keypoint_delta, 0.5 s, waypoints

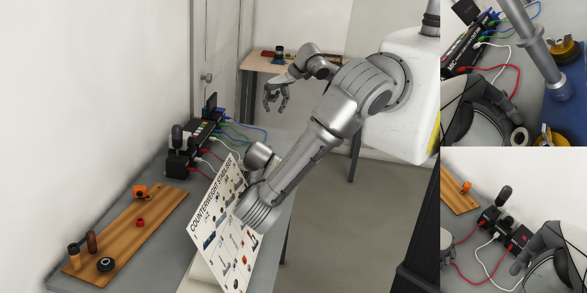R 221 605 1422, 1 100 0, -99 1 17, 16, tips 15 28 134, 16 73 135, 7 46 80, -11 43 71. L 128 865 1287, 0 100 0, 31 0 -95, 33, tips 15 -26 134, 26 -75 135, 7 -75 135, -11 -43 71. Base. Camera 1703, 1 48 88, 100 -3 0

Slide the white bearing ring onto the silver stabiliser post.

R500500500503500498495500500t500499500i501500500m500500500r500500500 L500503500494500523508500478t501495500i500510500m500510500r500500500 B500500500
